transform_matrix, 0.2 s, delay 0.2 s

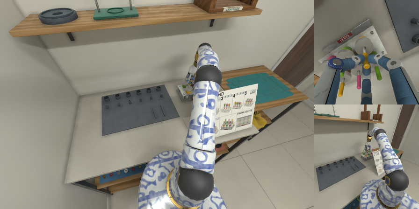R 643 -267 171, 13 4 -99, 86 50 14, 8, tips 0 -12 145, 9 5 146, -12 7 146. Base. Head -14 50. Camera 15 133 763, 62 -15 -77, -23 -97 0
matrix: -0.499 0.857 0.131 0.643 0.866 0.498 0.045 -0.267 -0.027 0.136 -0.990 0.171; gripper: 0.008; thumb: 0.000 -0.012 0.145; index: 0.009 0.005 0.146; middle: -0.012 0.007 0.146
base: 0.000 0.000 0.000
head: -0.237 0.878

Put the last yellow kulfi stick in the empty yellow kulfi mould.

matrix: -0.498 0.857 0.132 0.643 0.867 0.497 0.044 -0.266 -0.028 0.136 -0.990 0.159; gripper: 0.000; thumb: 0.000 -0.005 0.142; index: 0.000 0.000 0.141; middle: -0.003 0.001 0.141
